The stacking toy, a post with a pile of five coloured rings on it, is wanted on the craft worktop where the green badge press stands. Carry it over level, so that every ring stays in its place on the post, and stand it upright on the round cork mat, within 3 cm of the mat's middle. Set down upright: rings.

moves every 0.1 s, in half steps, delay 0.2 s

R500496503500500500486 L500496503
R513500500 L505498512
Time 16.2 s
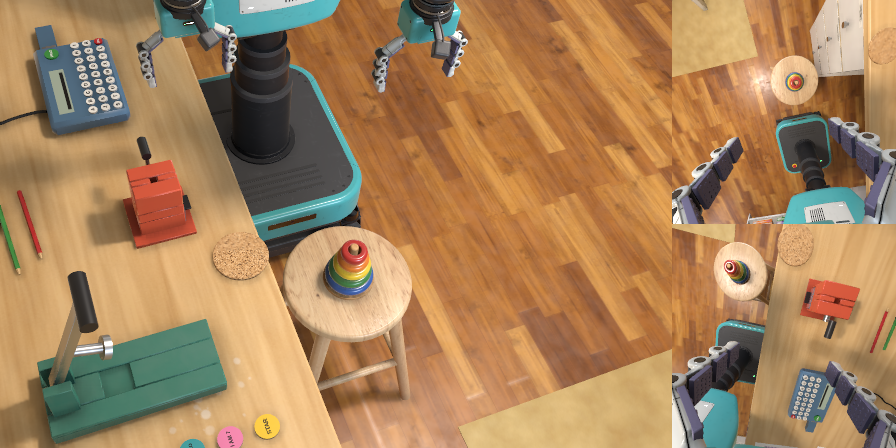C555 R462737489500600500407500464116e450617574 L556733491500600500407500463116e538626585

R535504496500500500476 L515498526
R566514491 L529498546
R597522486500500500481 L540496566
R618534483 L550496583
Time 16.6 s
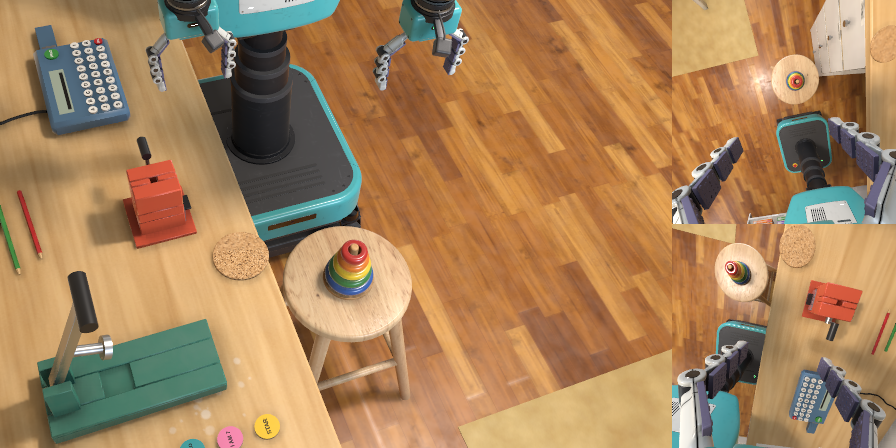C555 R464737488500600500407500464092e451617573 L557733493500600500407500463116e538625586

R628542481500500500490 L556496591
R630552480 L555496589
R628560481498500499490 L550498583
R625568481 L539498568
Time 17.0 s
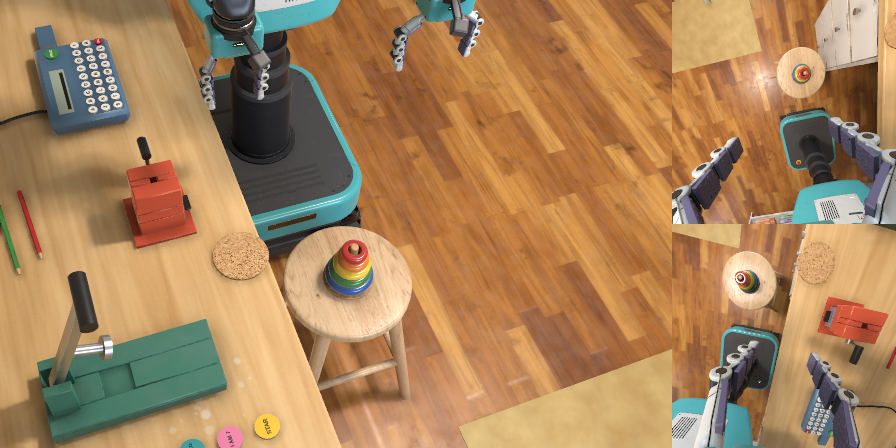C555 R483743485499600500407499464072e457620565 L565732506500600500407500464116e539622594

R619576481500500497490 L529498552
R613582482 L519498533
R608590482500500497490
R604596484 L502496507
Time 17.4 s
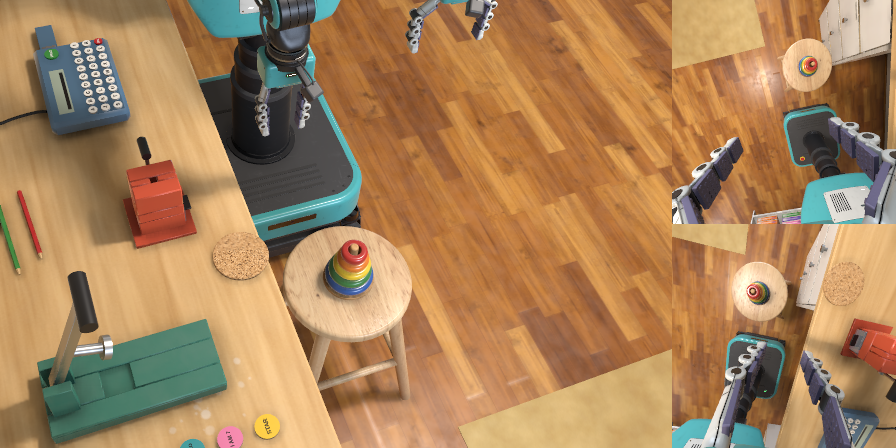C555 R504755482499600500407499464052e467628554 L571733516500600500407500463116e540619601

R598602484498500499490
R591606486
R585612487
R579616488
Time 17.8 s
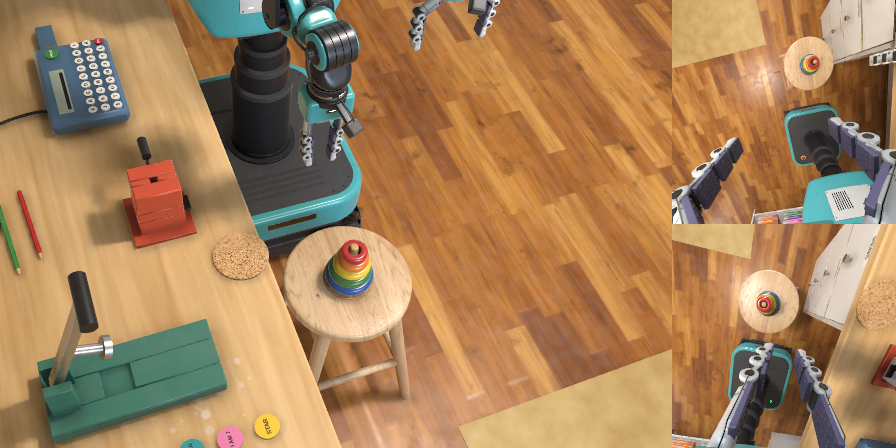C555 R521772478500600500407500464032e480640543 L572733518500600500407500463116e540619602

R574620490
R567618489
R560614491
R548600494
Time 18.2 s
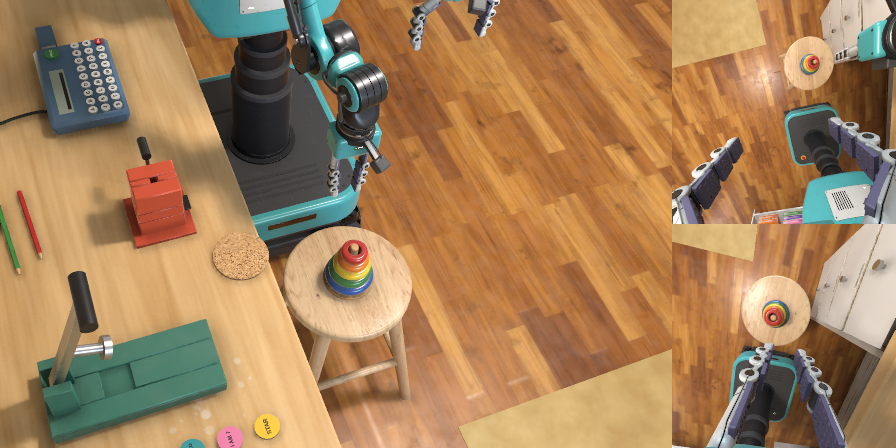C555 R534791476500600500407499464032e491657535 L572733518500600500407500463116e540618602

R535580496
R523552498
R511526499
hold
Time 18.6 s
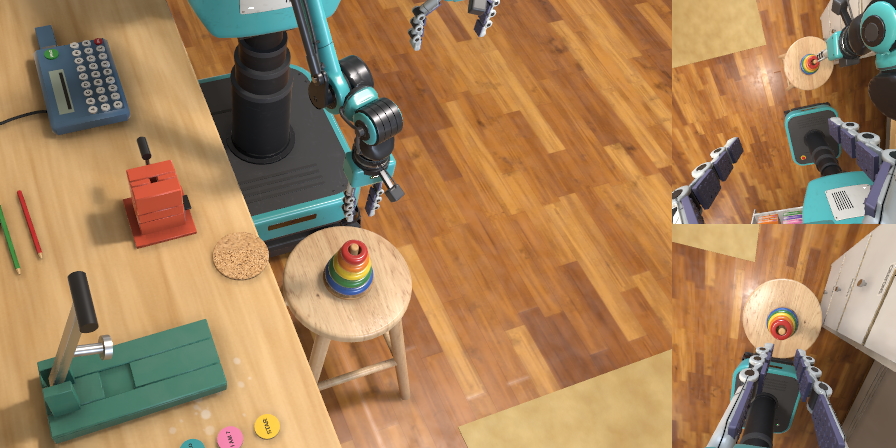C555 R541807475500600500407500464032e499673530 L572733517500600500407500463116e540618602

hold
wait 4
R496494502 L497494503
R496492502
hold
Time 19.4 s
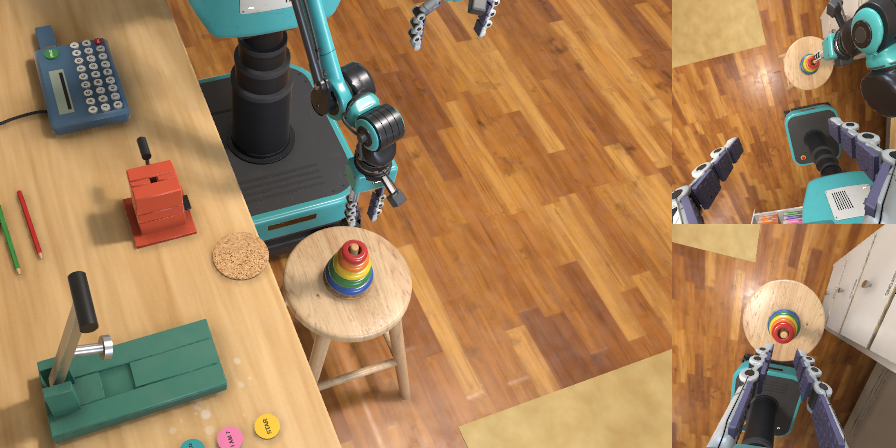C555 R543810475500600500407500464032e500677530 L572733518500600500407500463116e540618602

hold
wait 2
R499504502 L499502502
R499516502e500526497 L499516502e502520494
R499536502e500544497 L499534502e502540494
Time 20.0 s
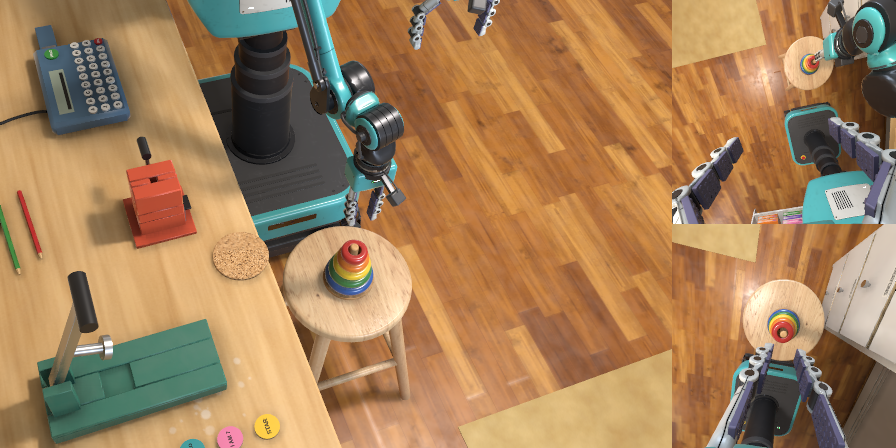C555 R543810475500600500407500464032e499676530 L572732518500600500407500463116e540618603

R500552500e500560497 L499552502e502556494
R500558500e500566497 L499558502e504560493
R499554502e500562497 L499554502e502558494
R499542502e500552500 L499542502e501552498
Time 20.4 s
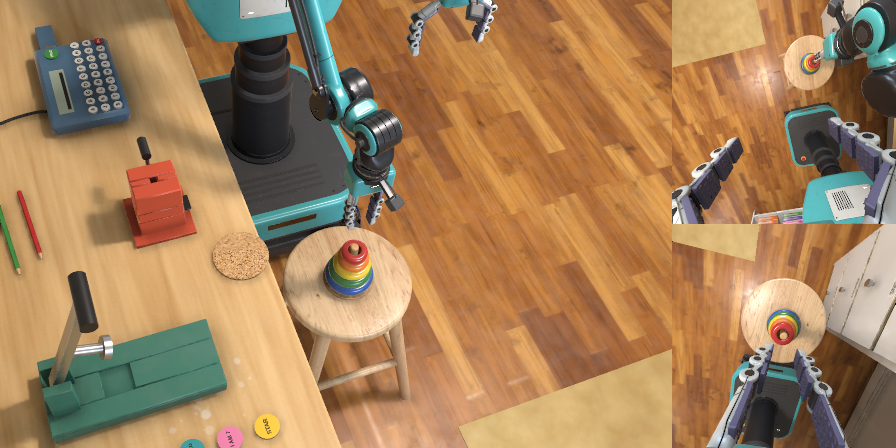C555 R543815475500600500407500464032e500682530 L572737518500600500407500463116e540623602

hold
hold
hold
hold
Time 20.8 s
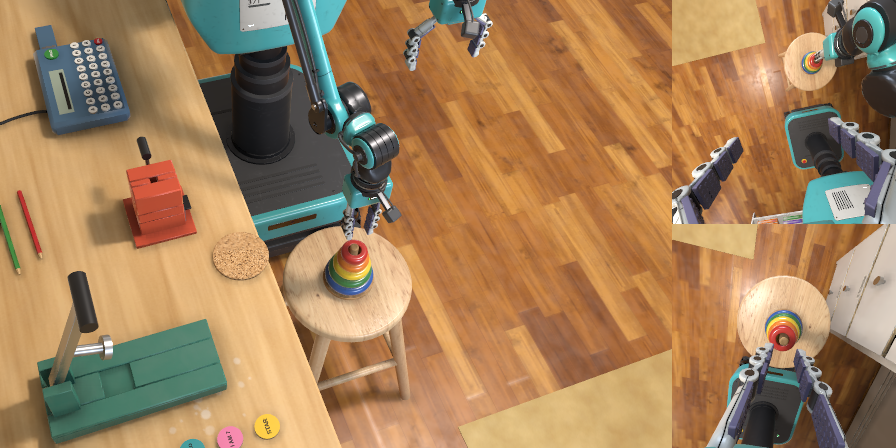C555 R543823475500600500407500464032e500690530 L572745518500600500407500463116e540631603

hold
R499514502
R497530503
R497548503
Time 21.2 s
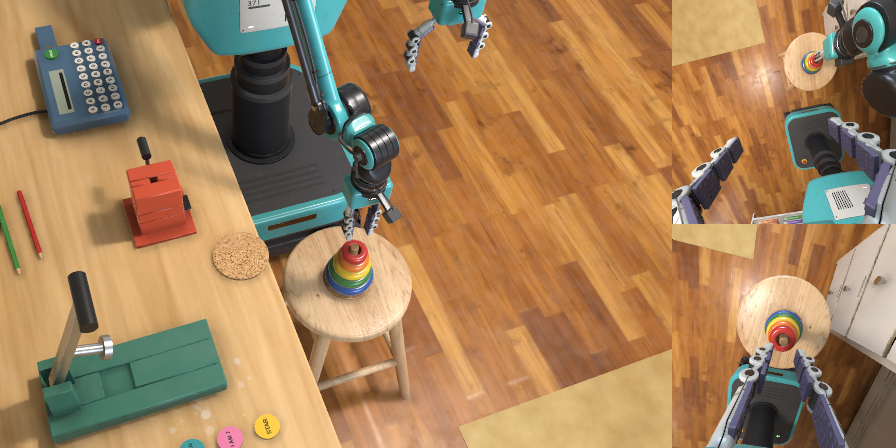C555 R543823475500600500407500464032e500690530 L572746518500600500407500463116e540632603

R497558503
R499558502
R499552502
R499538502
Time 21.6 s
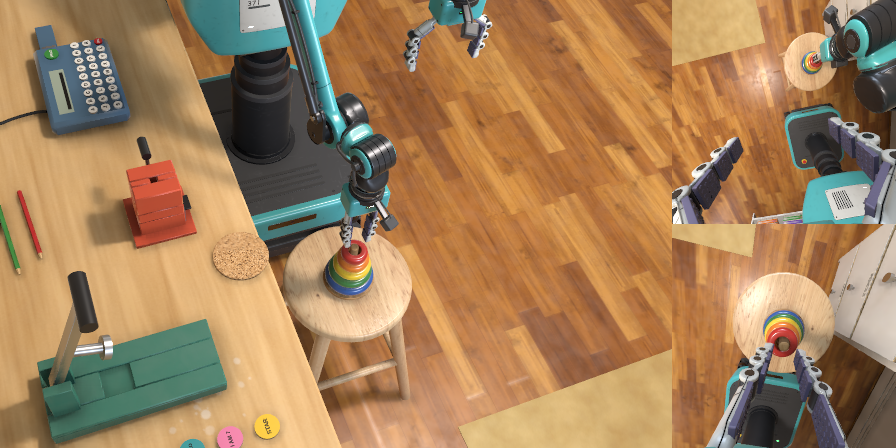C555 R543832475500600500407500464032e500696529 L572746518500600500407500463116e540632603

R499526502
hold
hold
hold
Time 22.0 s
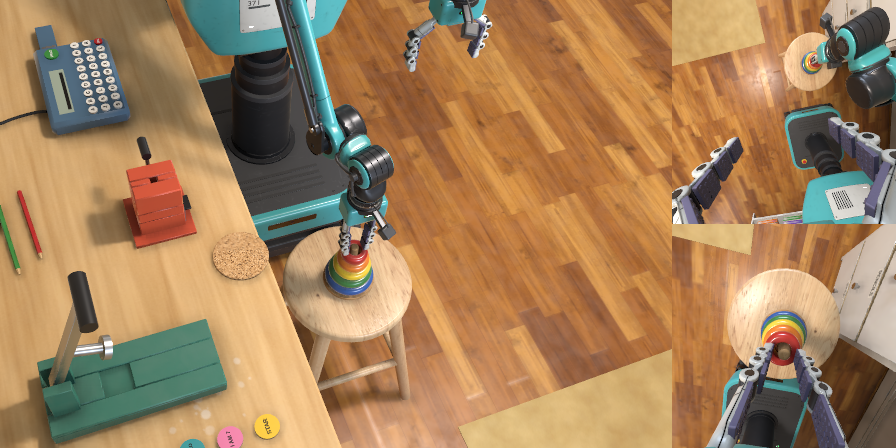C555 R543838475500600500407500464032e501703528 L572746518500600500407500463116e540632603

R499498502500500500467
hold
hold
hold
hold
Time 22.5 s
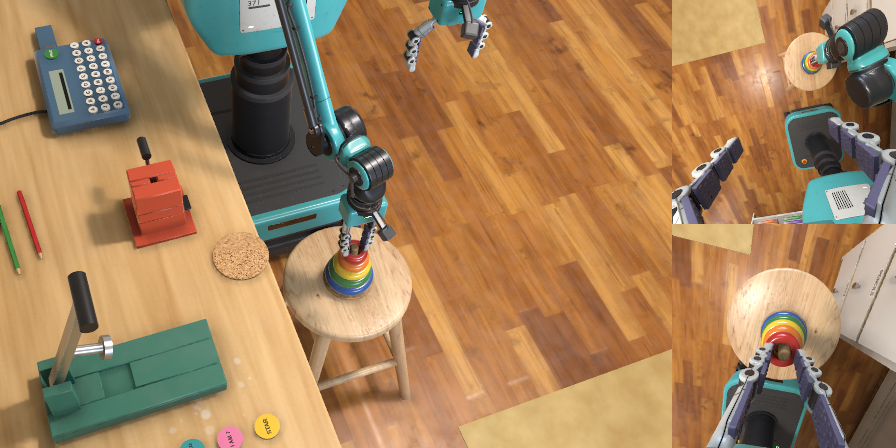C555 R543839475500600500407500464031e501703528 L572746518500600500407500463116e540632603

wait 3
R500484500
R500468500
R500444500
R499420502
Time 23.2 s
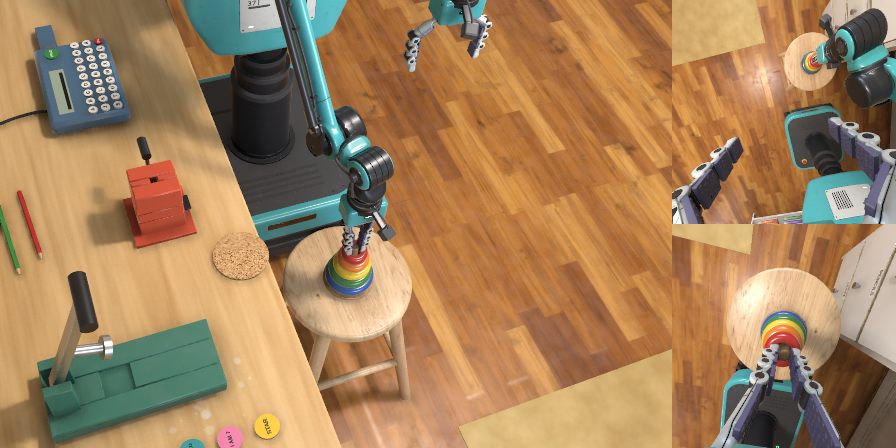C555 R543839475500600500407500464016e501703528 L572746518500600500407500463116e540632603

R499392502
R499370502
R499358502
R497356503
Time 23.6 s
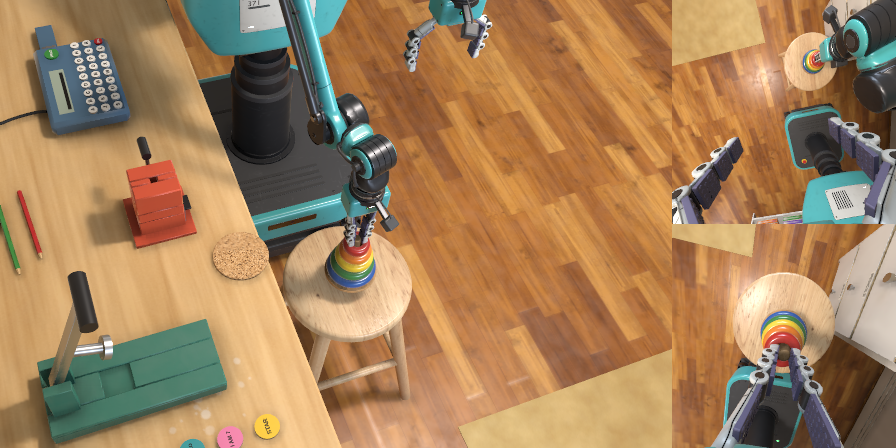C555 R543828475500600500407500464016e500694529 L572746518500600500407500463116e540632603

R497356503
R497356500
R497354500
R493354499
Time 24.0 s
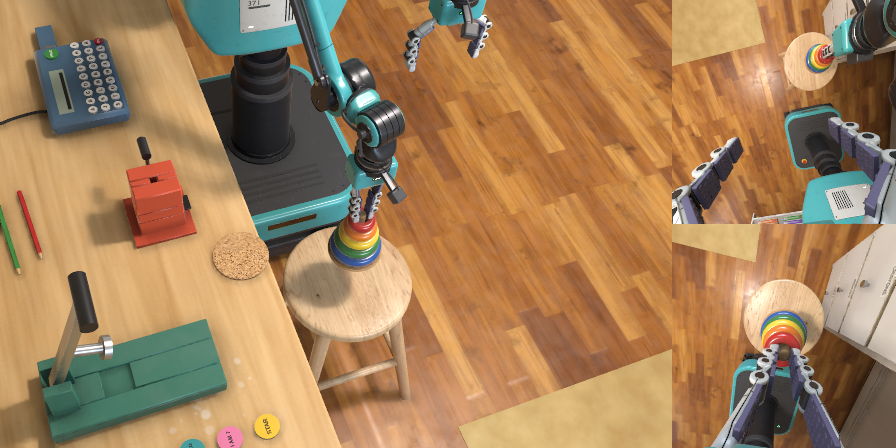C555 R543805475500600500407500464016e496676534 L572746518500600500407500463116e540632603

R488356495
R479358490
R466364481
R453370472
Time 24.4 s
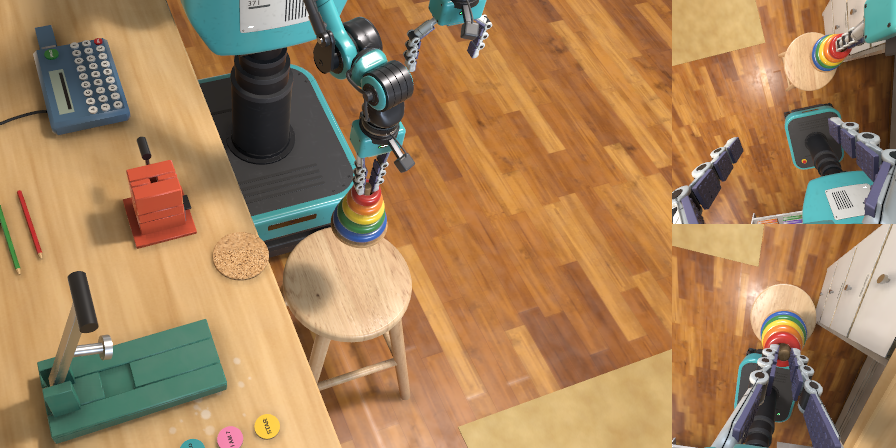C555 R542785475500600500407500464016e490661542 L572746518500600500407500463116e540632603

R436382461
R420394452
R406416443
R394434436
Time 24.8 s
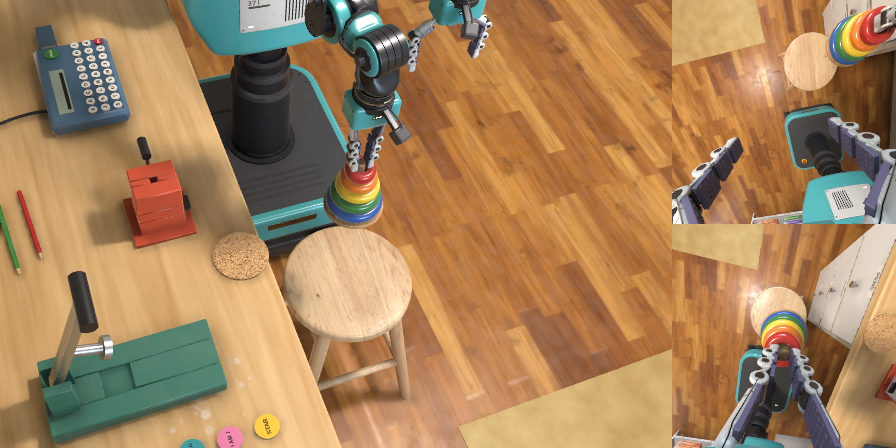C555 R536761470500600500407500464016e482651547 L572746518500600500407500463116e540632603

R388456430
R384472426
R381484427
R381494427
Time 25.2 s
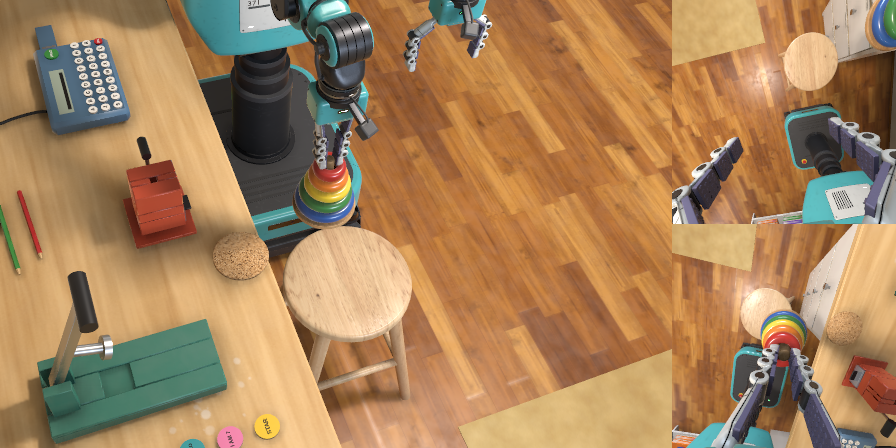C555 R520750460500600500407500464016e473647547 L572746518500600500407500463116e540632603

R381504427
R387514429
R403528441
R426538455
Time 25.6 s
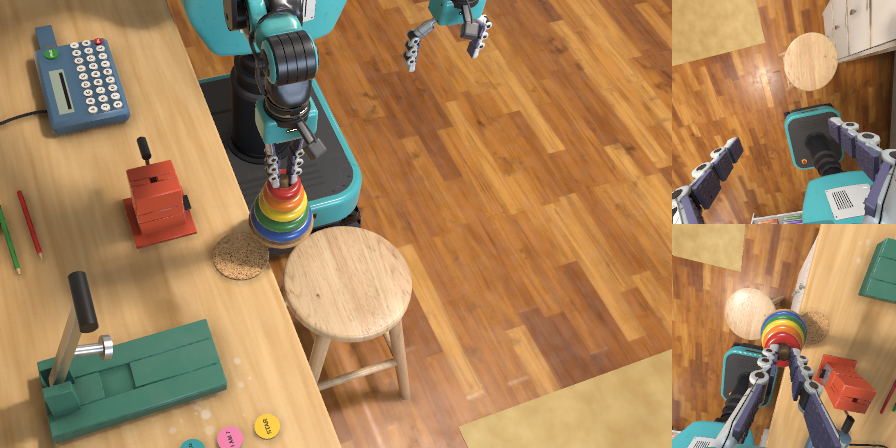C555 R500749448500600500407500464016e467649541 L572746518500600500407500463116e540632603

R454540474
R476534488
R491524498
R497516500
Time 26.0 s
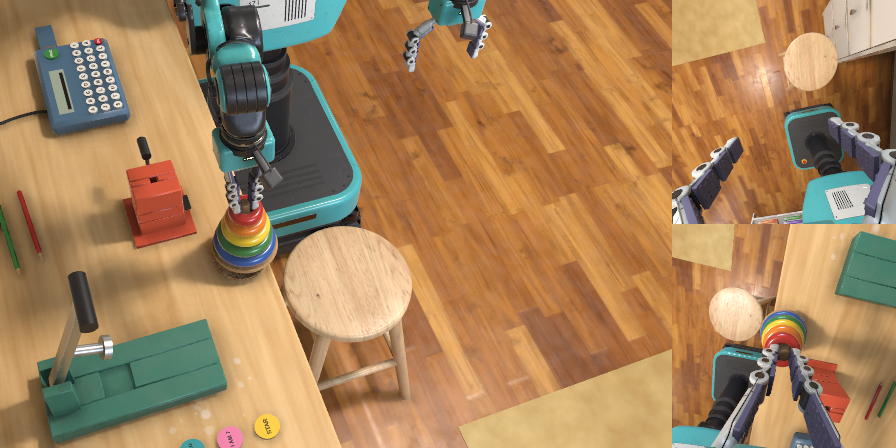C555 R487755439500600500407500464016e463654535 L572746518500600500407500463116e540632603

hold
hold
hold
hold
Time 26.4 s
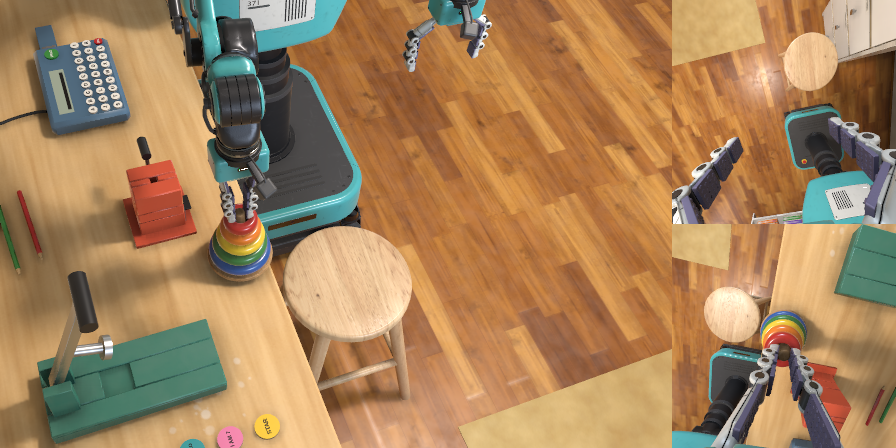C555 R486759438500600500407500464016e462656533 L572746518500600500407500463116e540632603

R500498503500500500525
hold
hold
hold
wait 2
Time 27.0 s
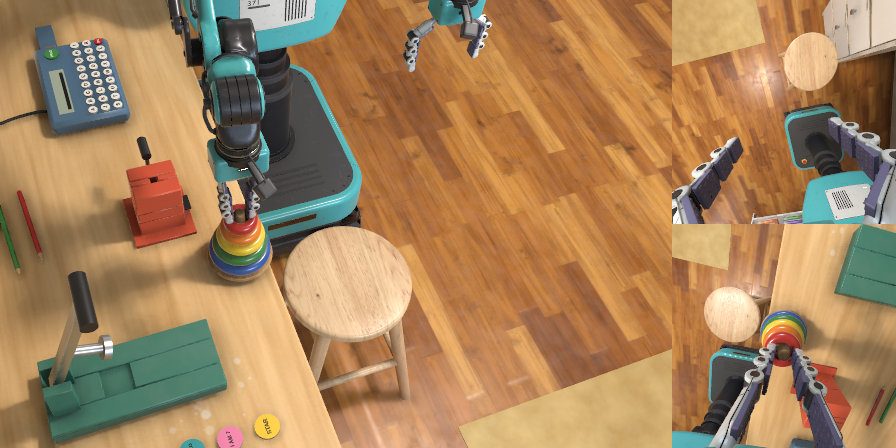C555 R486760438500600500407500464034e462656533 L572746518500600500407500463116e540632603

R502494501500500500522
R502472501
R500444503500500500540
R499406502500500500535
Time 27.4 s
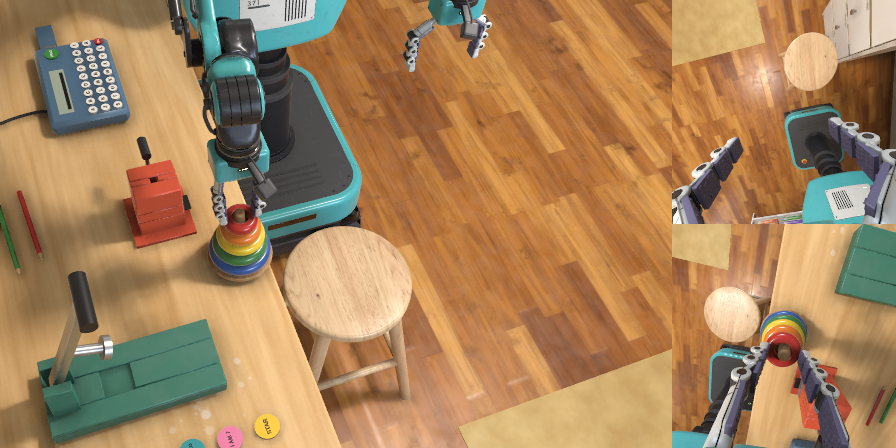C555 R486760438500600500407500464053e462656533 L572746518500600500407500463116e540632603

R499382504500500500540
R500382503500500500519
R500400503
R500434503
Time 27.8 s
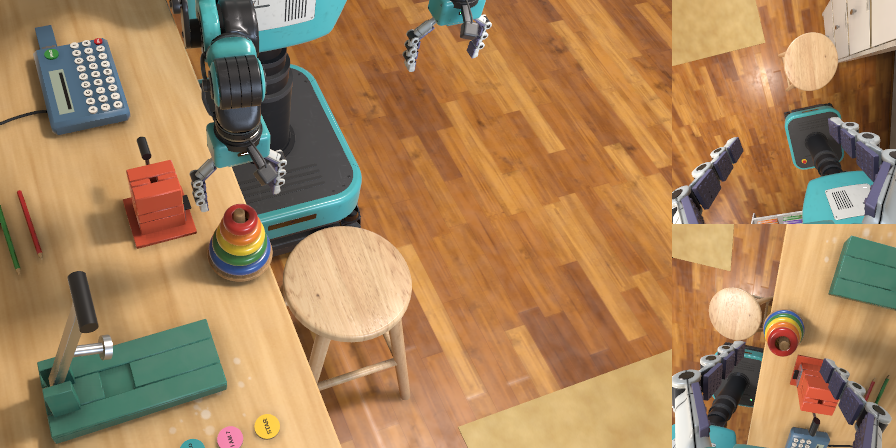C555 R486748438500600500407500464114e462652536 L572746518500600500407500463116e540632603

R499464502
hold
hold
hold
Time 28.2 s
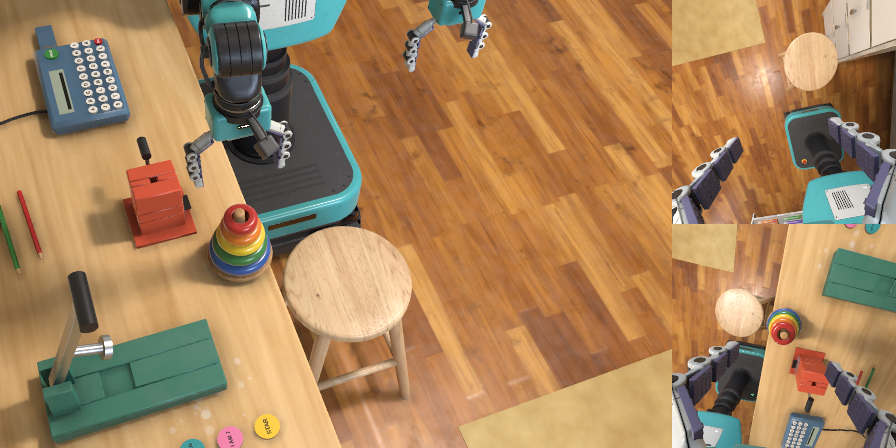C555 R486735438500600500407500464116e461649540 L572746518500600500407500463116e540632603

hold
hold
hold
R502498504
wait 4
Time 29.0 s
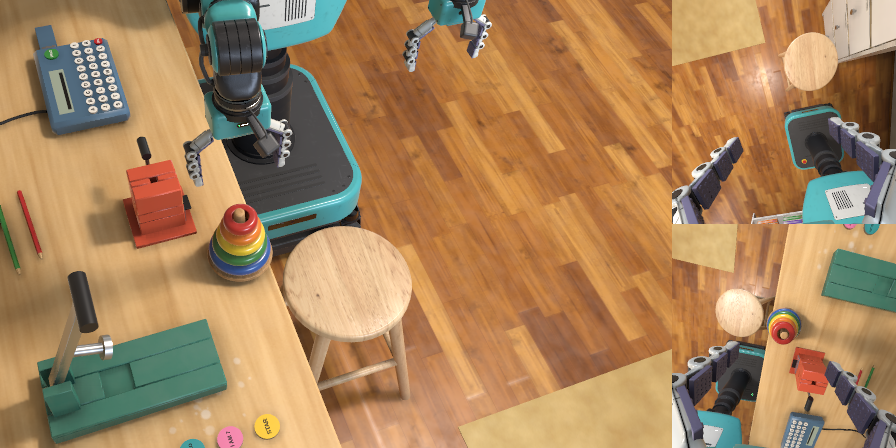C555 R486735438500600500407500464116e461649540 L572746518500600500407500463116e540632603

hold
hold
hold
hold
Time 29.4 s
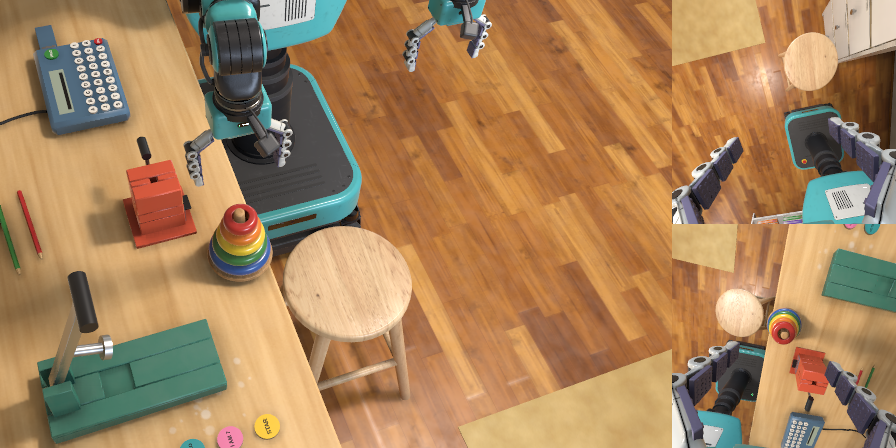C555 R486735438500600500407500464116e461649540 L572746518500600500407500463116e540632603

hold
hold
hold
hold
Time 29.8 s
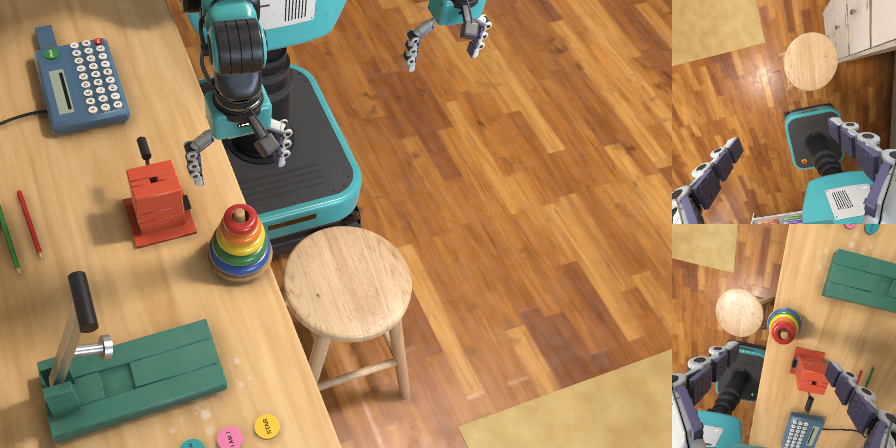C555 R486735438500600500407500464116e461649540 L572746518500600500407500463116e540632603

done
